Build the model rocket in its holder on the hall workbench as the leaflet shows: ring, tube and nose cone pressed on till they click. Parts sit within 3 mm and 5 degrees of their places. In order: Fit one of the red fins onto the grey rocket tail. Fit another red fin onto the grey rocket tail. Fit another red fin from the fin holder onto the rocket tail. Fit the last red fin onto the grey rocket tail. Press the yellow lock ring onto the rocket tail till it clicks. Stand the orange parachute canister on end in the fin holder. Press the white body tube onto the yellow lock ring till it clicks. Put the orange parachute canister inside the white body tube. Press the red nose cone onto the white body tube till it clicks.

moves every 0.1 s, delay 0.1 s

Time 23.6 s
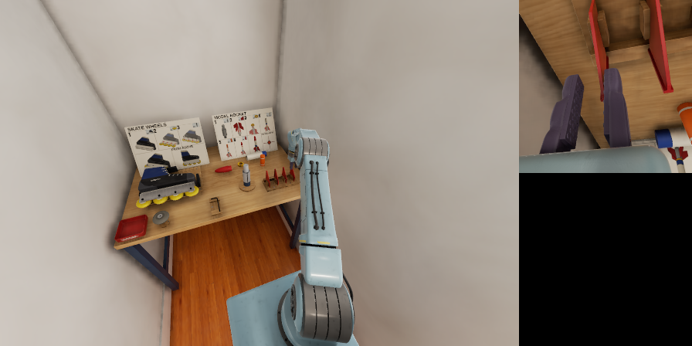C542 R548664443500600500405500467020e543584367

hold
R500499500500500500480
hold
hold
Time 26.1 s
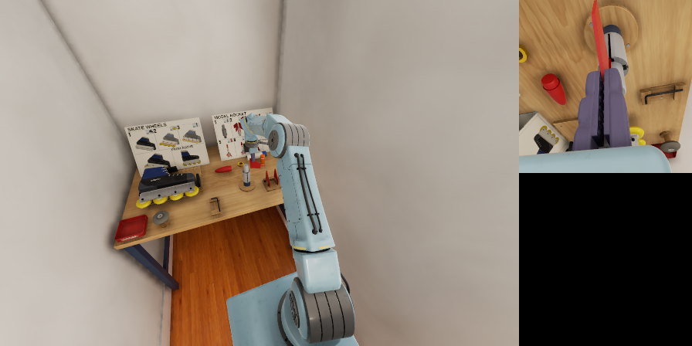C542 R491640430501600500531500405002e521566358

hold
hold
R497503499
R495506498
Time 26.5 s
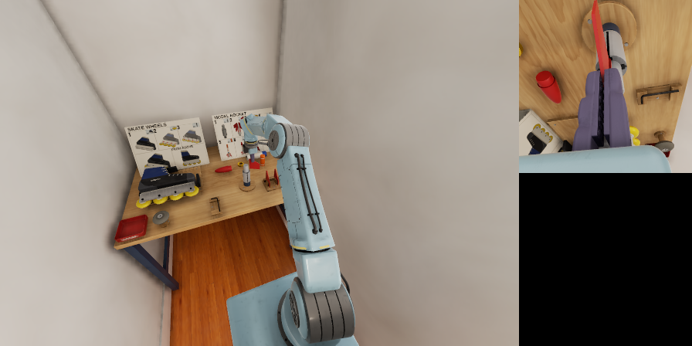C542 R490640430501600500532500405002e521567359

R495506498
R497504499
R499504500
R500504500
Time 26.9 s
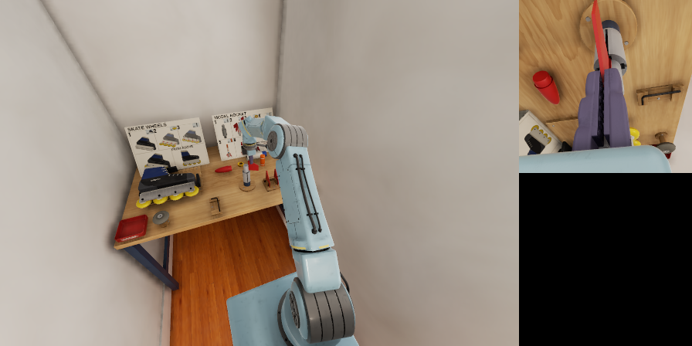C542 R489643430501600500532500405002e520567359

R500503500
hold
hold
hold
R500511500
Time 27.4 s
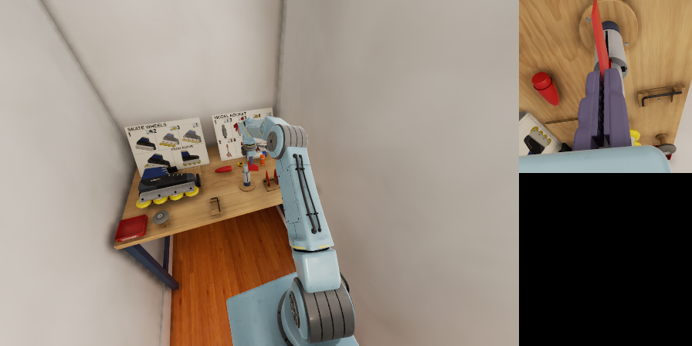C542 R489644430501600500532499405002e520568359

R500522500
R500529500
R500528500501500500500
R501524500
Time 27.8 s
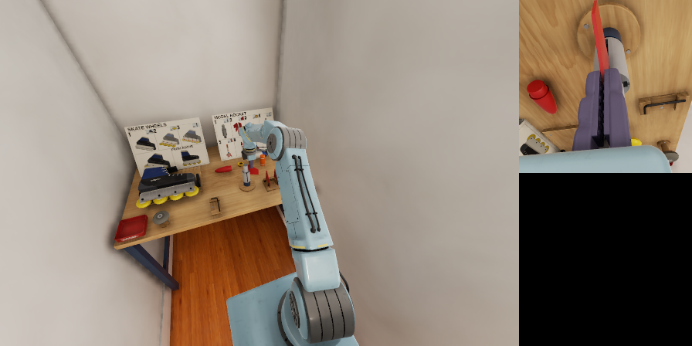C542 R489652430501600500532499405002e520571361

R501518500
R500509500
hold
hold
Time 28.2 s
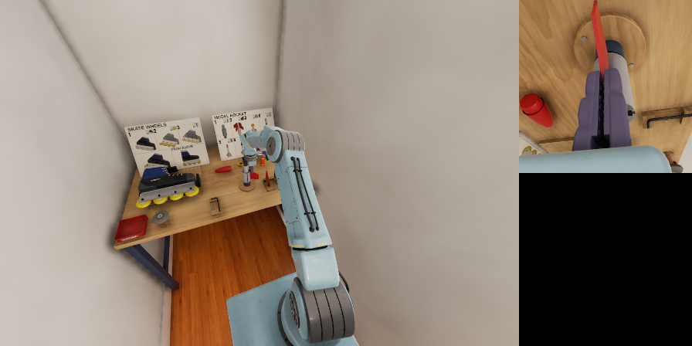C542 R489660430501600500532500405002e520574363

R500500500
R500500500500500500514
hold
hold
hold
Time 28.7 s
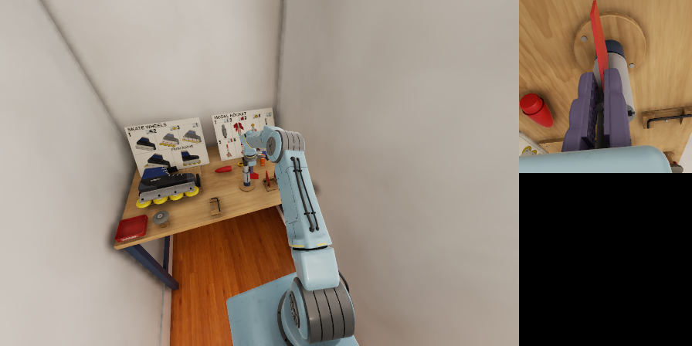C542 R489659430501600500532500405014e520574363

hold
hold
R500499499
R501496498
R501487498500503500500
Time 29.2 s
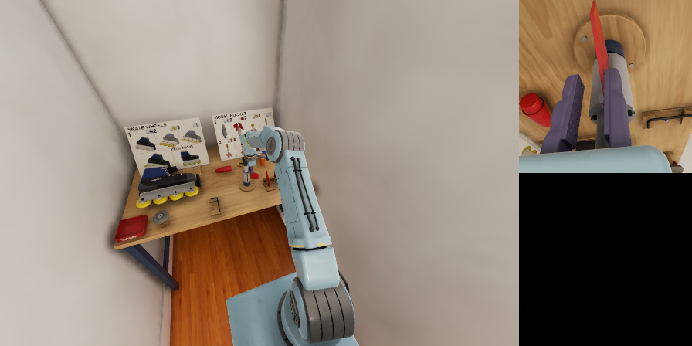C542 R489659430501600500532500405020e520574363

R504481499500507500500
R515484502500520500500
R529493505500533500500e513495499
R542500509500541500500
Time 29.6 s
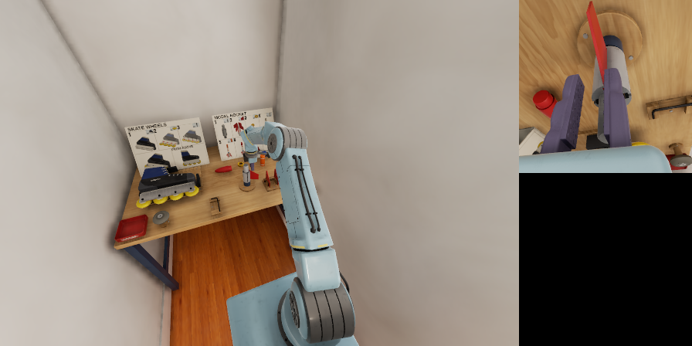C542 R492653429501600500518500402020e521570361

R550503510500544500500
R554504511500546500500
R553505512501546500500
R552506512501546500500
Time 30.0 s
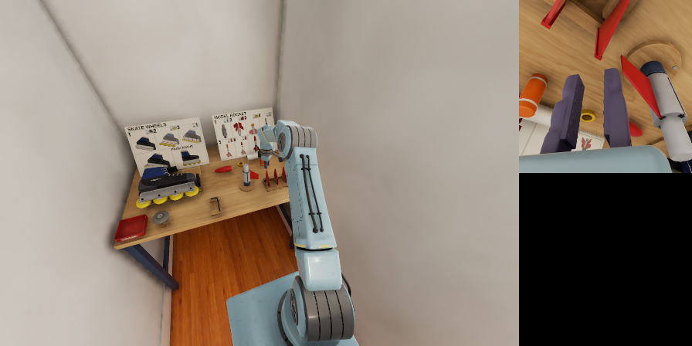C542 R512654434500600500455500411020e529570361

R549507510500544500500
R534510507500536500500
R519512504500528499500
R506508502500515499500
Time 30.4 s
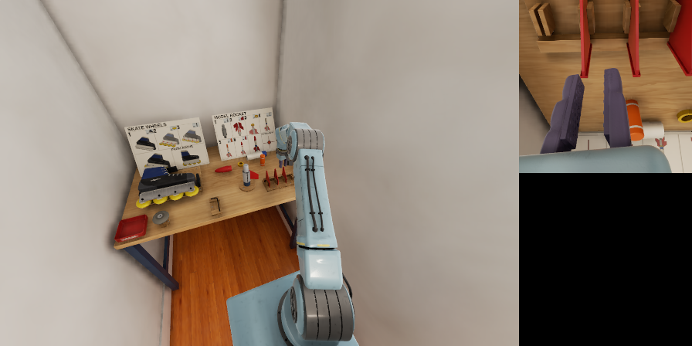C542 R532657438500600500410500456020e535574363

hold
R500500500
hold
R500501500
R502506501
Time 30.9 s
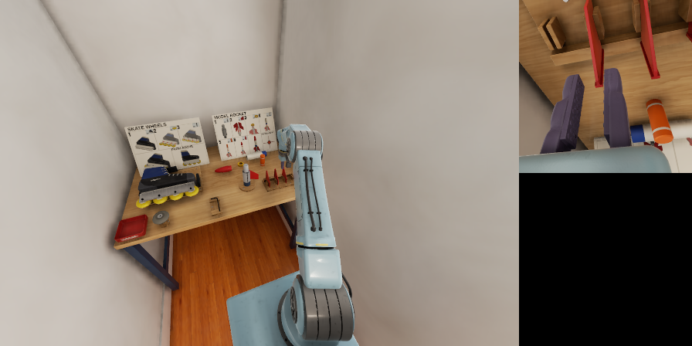C542 R534659438500600500405500468020e535575364

R504511501
R505513501
R504512501
R502508501
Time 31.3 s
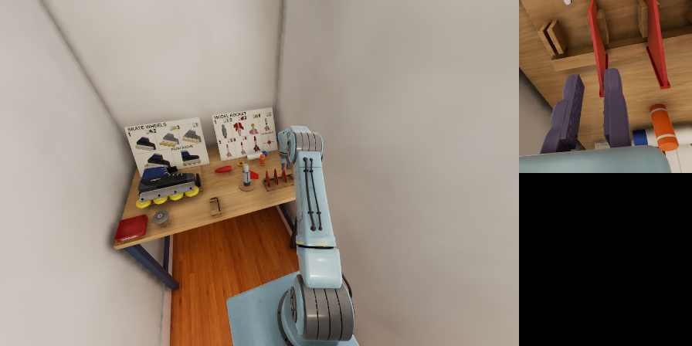C542 R535663439500600500405500468020e536577365

hold
hold
R500499500500500500480
hold
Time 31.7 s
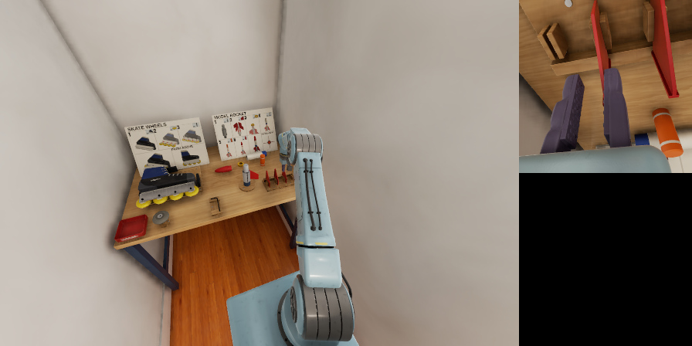C542 R536665439500600500405500468020e536579366

hold
hold
hold
hold
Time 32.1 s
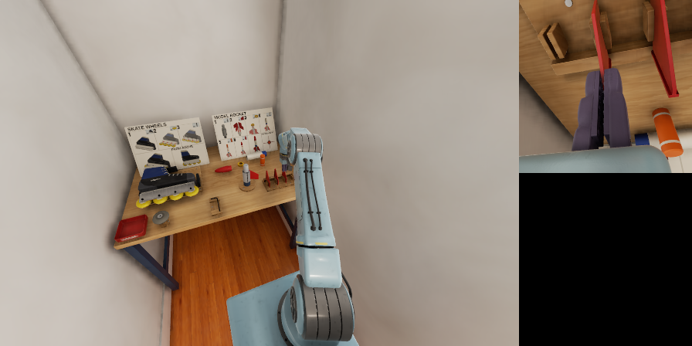C542 R536665439500600500405500468002e536579366

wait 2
R500486500
R500472500500503500500
R497465499501517500500
R493468497500533500500
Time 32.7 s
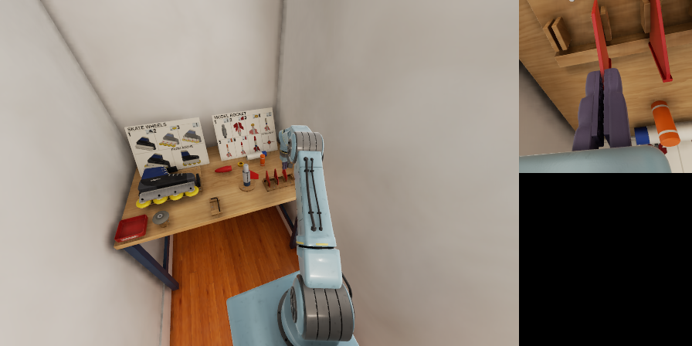C542 R536659439500600500405500470002e536576364

R486470495500541500500
R480472494500543500500
R474476495500543500500
R470481497500544500500
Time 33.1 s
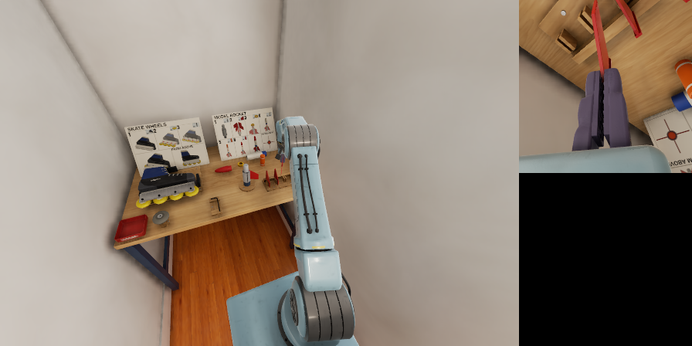C542 R530645437500600500403500525002e529568360

R467487499500544500500
R466491501500544500500
R465494503500544500500
R464496505500544500500
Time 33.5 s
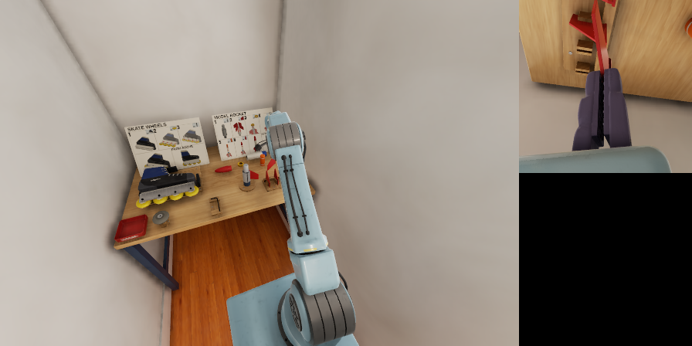C542 R516639436499600500440500580002e517566358

R463497505501545500500
R464499505501543500500
R464498504501544500500
R464499502500544500500
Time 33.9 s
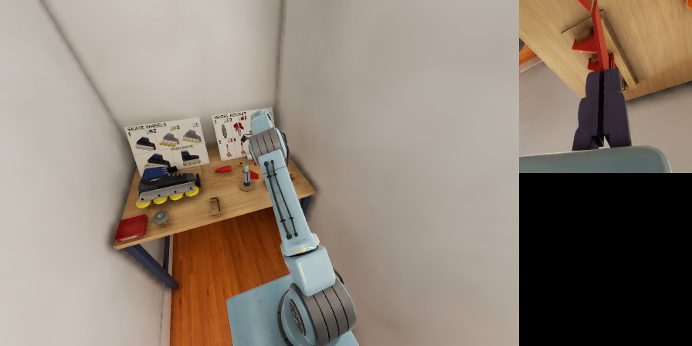C542 R500637438500600501501499600002e505572358

R465500499501544500500
R468501497501544500500
R472502496501544501500
R478504495501542501500
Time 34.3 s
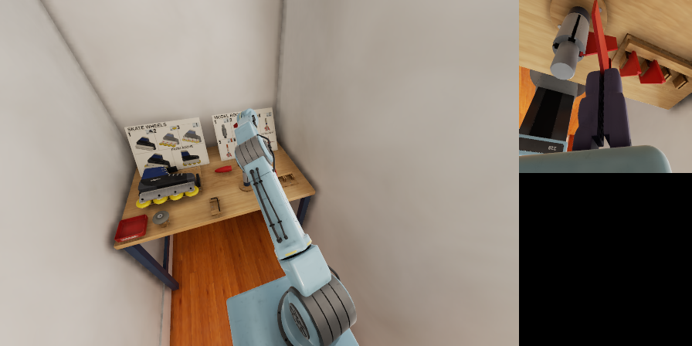C542 R485637438500600501563500577002e495579357

R487507495501534500500
R494509495500526500500
R499507497500514500500
hold
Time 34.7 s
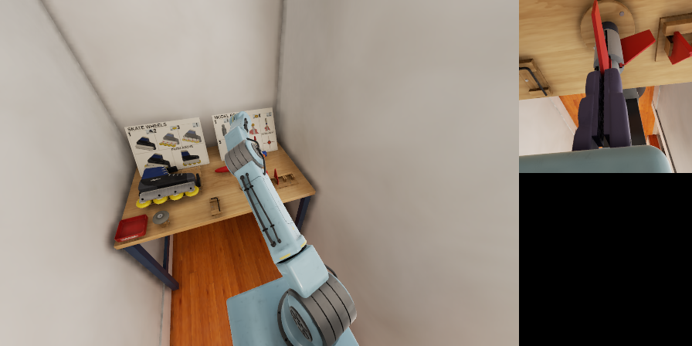C542 R479640436500600501594500535002e489581355

hold
R501500500500500500500
hold
R501501499
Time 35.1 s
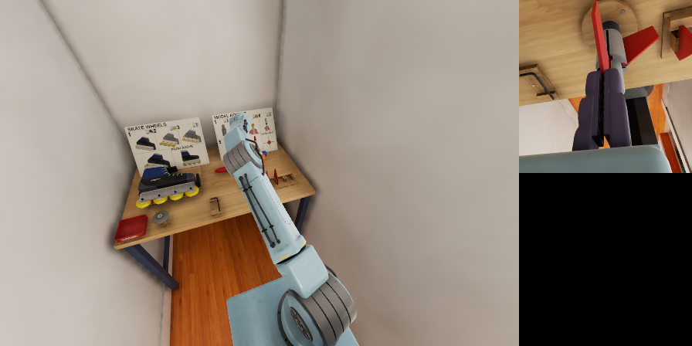C542 R478641436500600501595500532002e488581355

R502503497
R501504497
R501503498
R501504499
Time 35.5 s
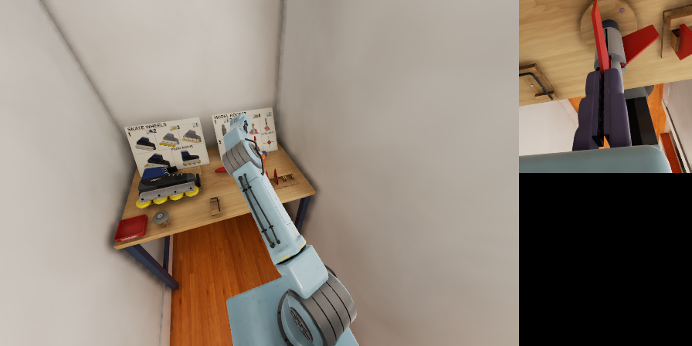C542 R479642435500600501595500532002e487580354

R500504500
hold
hold
R500500500
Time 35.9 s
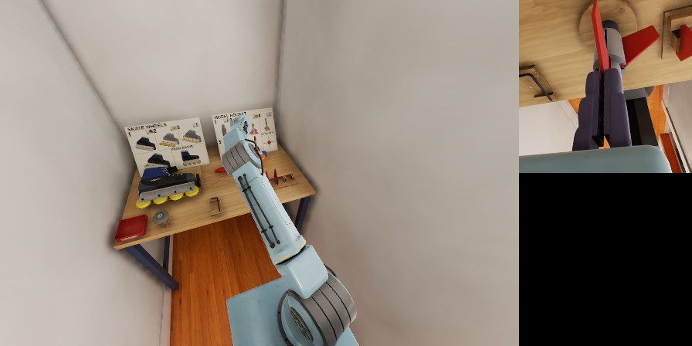C542 R479643435500600501595500532002e487580354

R500497500
R499496501
R499496502
R500498502
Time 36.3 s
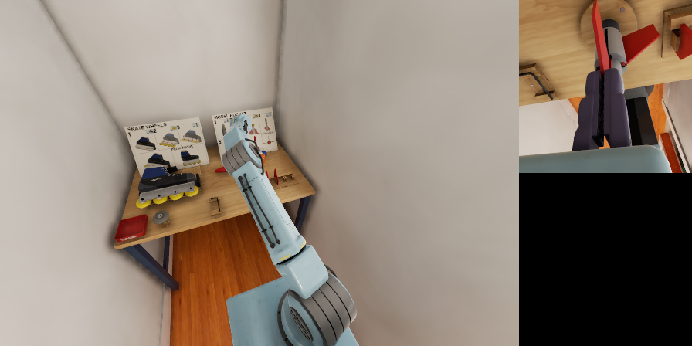C542 R479642435500600501595500532002e487580354

hold
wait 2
R500501499
R500502499
R500502498
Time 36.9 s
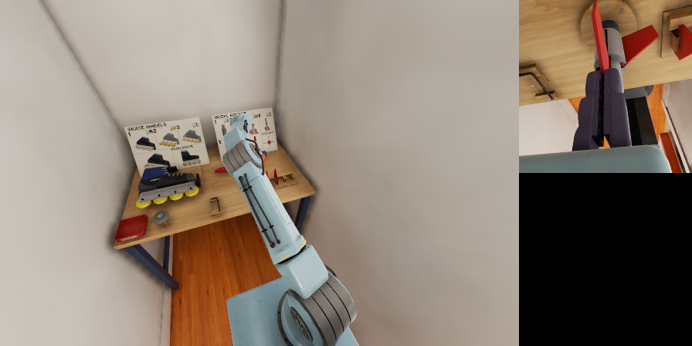C542 R479642435500600501595500532002e487580354

R501503498
R500504499
R500504500
R500503500
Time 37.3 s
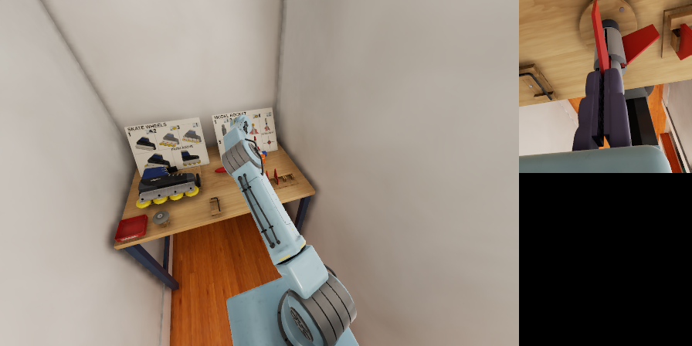C542 R479643434500600501595500532002e487580354

hold
hold
hold
R500511500
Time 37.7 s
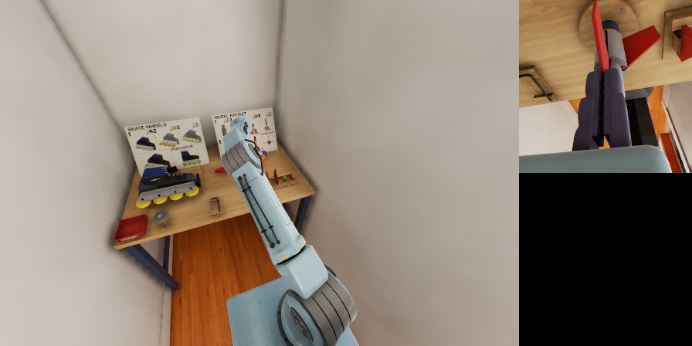C542 R479644434500600501595500532002e487580354

R500522500
R499529500
R499528500
R500524500
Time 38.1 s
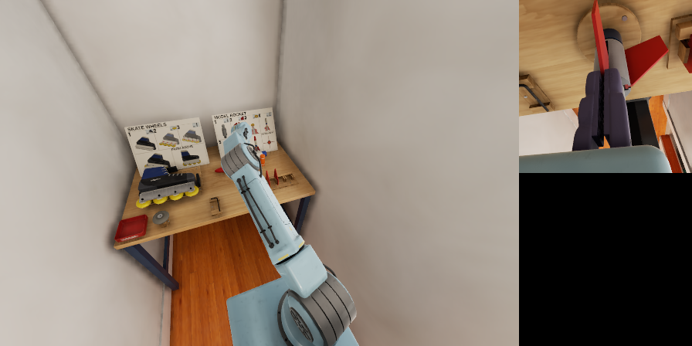C542 R479653434500600501595500532002e486583355

R500519500
R500509500
R500502500
R500500500
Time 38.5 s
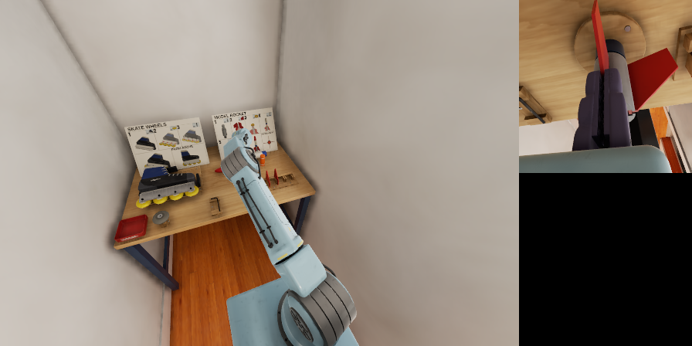C542 R479659434500600501595500532002e485587356

hold
R500500500500500500514
hold
hold
hold
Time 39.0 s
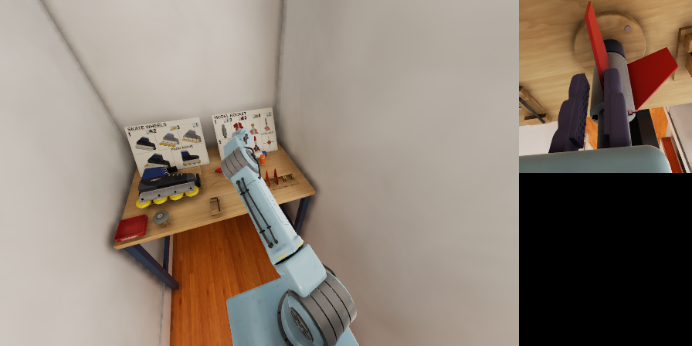C542 R479659434500600501595500532020e485587356

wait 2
R501499500
R502496501
R502487501500499500500
R502480502500494500500
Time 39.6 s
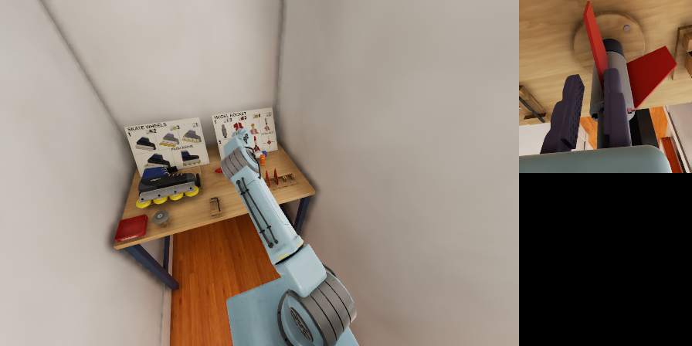C542 R479659435500600501595500532020e485587356

R502481507500480500500
R503485514499465500500
R505490518499459500500
R507492519500457500500
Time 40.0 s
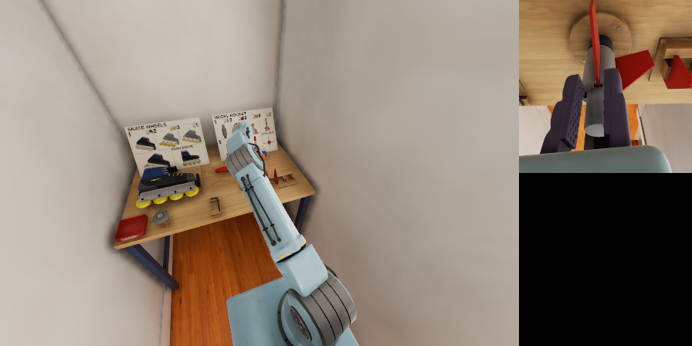C542 R480651438500600501582500558020e490585358

R510495513500457500500
R514499506499457500500
R516501499499457500500
R518503494500457500500
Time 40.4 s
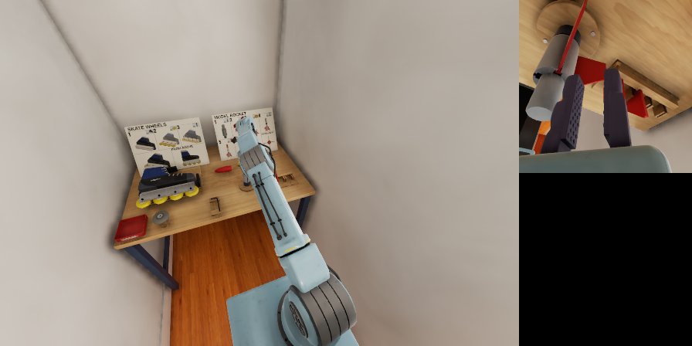C542 R485649443499600501530500595020e498589363

R519504490500456500500
R520505489499457500500
R519506489499457500500
R518506489500457500500
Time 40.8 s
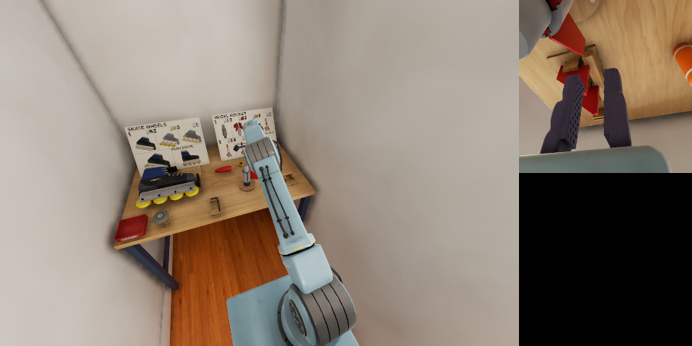C542 R493651440499600500466499594020e503580361

R519506488500456500500
R520507488499456499500
R518507488499457499500
R517507489500458500500
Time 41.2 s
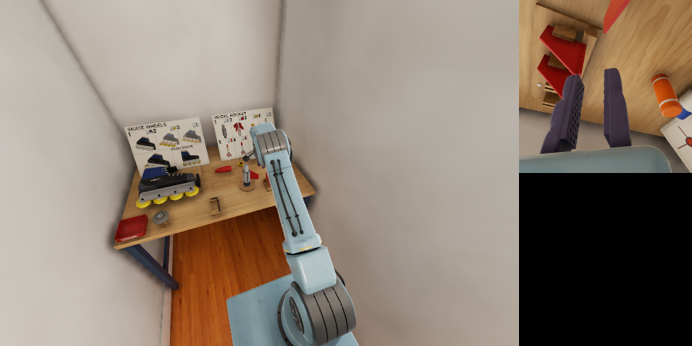C542 R501653435499600500415500553020e510573360

R516507490500457500500
R513507492500458500500
R507509494499466500500
R504509497500475500500
